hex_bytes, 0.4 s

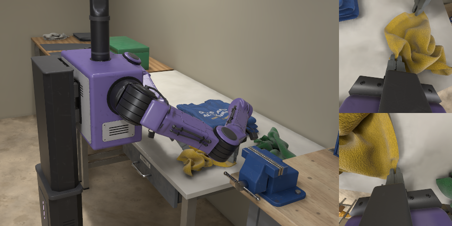R 287 730 1362, -6 100 -6, 69 9 72, 5. L 102 711 1409, 58 82 1, 2 0 -100, 6. Base. Camera 1546, 2 37 93, 100 -5 0

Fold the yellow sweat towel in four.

7F97D8803800800800EF7800800800800800800F46800800800
